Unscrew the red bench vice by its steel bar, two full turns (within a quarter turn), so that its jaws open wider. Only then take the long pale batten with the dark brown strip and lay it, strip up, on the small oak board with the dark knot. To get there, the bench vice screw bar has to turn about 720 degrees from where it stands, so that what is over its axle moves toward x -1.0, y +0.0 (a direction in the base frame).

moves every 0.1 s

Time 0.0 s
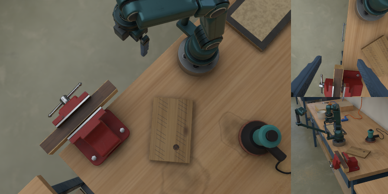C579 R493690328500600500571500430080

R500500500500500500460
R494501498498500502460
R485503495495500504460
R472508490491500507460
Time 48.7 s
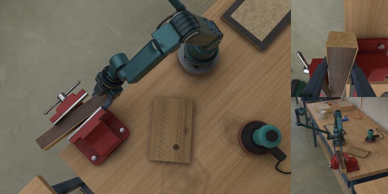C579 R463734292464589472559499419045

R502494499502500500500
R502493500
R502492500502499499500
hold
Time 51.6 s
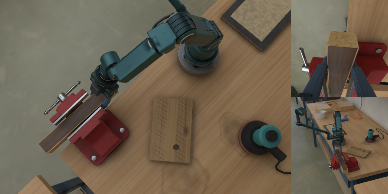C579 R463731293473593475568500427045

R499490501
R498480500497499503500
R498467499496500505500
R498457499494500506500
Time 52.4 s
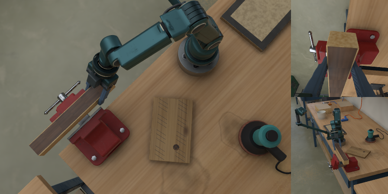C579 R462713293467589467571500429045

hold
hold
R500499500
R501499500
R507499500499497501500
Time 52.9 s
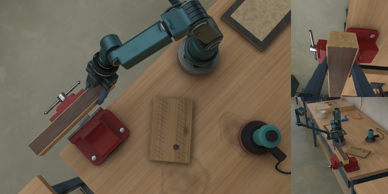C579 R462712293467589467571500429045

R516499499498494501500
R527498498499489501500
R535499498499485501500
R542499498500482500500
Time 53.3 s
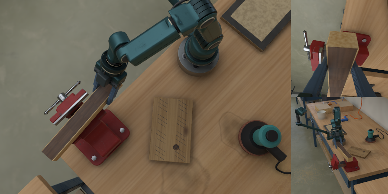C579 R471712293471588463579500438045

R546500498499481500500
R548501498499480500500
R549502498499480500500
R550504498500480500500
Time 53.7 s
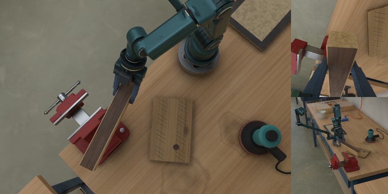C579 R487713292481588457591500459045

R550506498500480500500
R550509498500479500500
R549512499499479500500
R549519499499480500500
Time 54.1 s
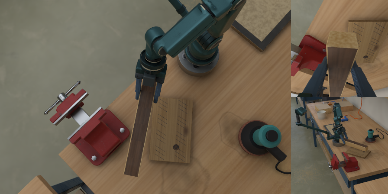C579 R505716291492589454599501484045

R548527499499481499500
R541536500500484499500
R532541500500487499500
R521539500499492500500
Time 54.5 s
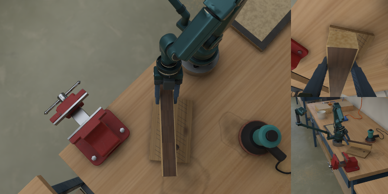C579 R520728291502589454600500505045

R512532500499495500500
R505519501
hold
hold
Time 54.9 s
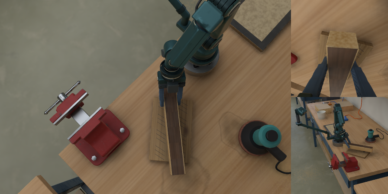C579 R523737291504589454600500509045

hold
hold
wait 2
R500497499
hold
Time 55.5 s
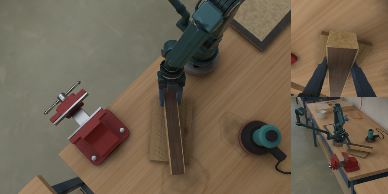C579 R523737291504589454600500509045

hold
hold
R501507499499500499500
R501515499
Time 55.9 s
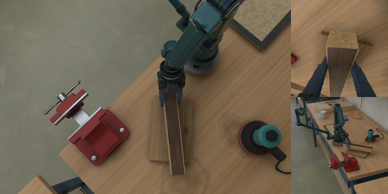C579 R523738291504589454600500509045

R501519500
R500516500
R500511500
R500506500
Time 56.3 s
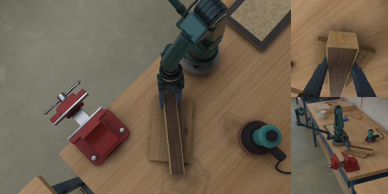C579 R523744291504588453600500509045

R500504501
hold
hold
hold
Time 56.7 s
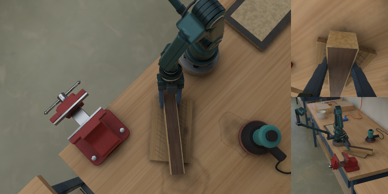C579 R523744291504588452600500509045

R500502501502500500522
hold
hold
R500501500
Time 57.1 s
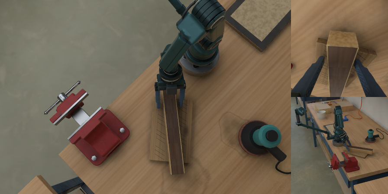C579 R523745291504588453600500509067

R500499500
R500488503
R500475507500500500507
R499459513
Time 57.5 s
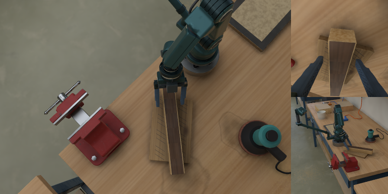C579 R523739292505588453600500509074

R498450517500500500507
R497450518
R498457516501501500500
R499473510
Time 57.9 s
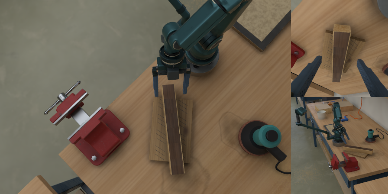C579 R522722298504589454600500509080

hold
R500497501
hold
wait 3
R500501500
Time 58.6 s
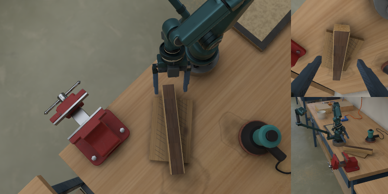C579 R522720299504589454600500509080

hold
hold
hold
hold
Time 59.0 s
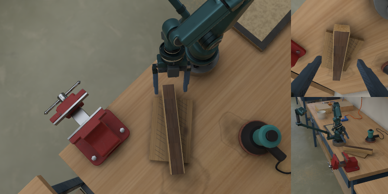C579 R522721299504589454600500509080

hold
hold
hold
hold
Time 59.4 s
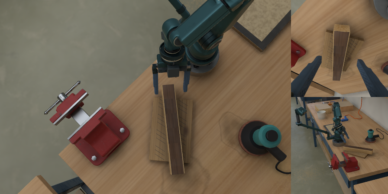C579 R522721299504589454600500509080

done
